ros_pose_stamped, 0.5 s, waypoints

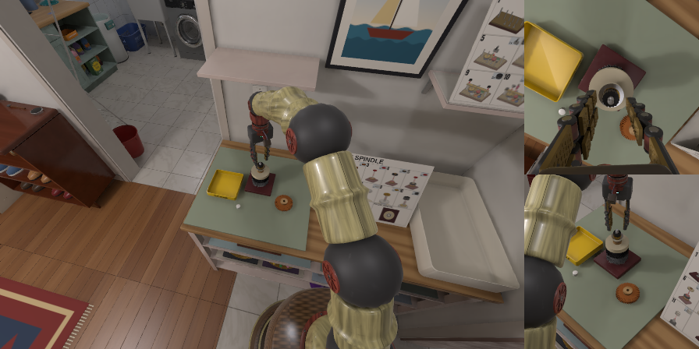R 698 228 1041, -1 0 -100, 40 -92 0, 41. Camera 57 197 1768, 60 2 -80, 4 -100 0
pose: {position: {x: 0.6980, y: 0.2281, z: 1.0406}, orientation: {x: -0.979, y: -0.203, z: 0.005, w: 0.001}}
gripper: {position: 0.0410}

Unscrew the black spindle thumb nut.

pose: {position: {x: 0.6967, y: 0.2292, z: 1.0091}, orientation: {x: -0.979, y: -0.203, z: 0.002, w: 0.000}}
